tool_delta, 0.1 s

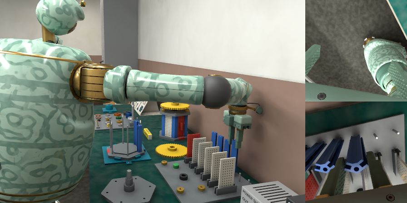R 323 342 886, 0 100 0, 30 0 -95, 34. L -514 164 1279, -1 100 0, 83 1 -55, 110. Base. Camera 487, 0 20 98, 100 -1 0

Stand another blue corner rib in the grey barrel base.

R500500463500500500496 L500500500
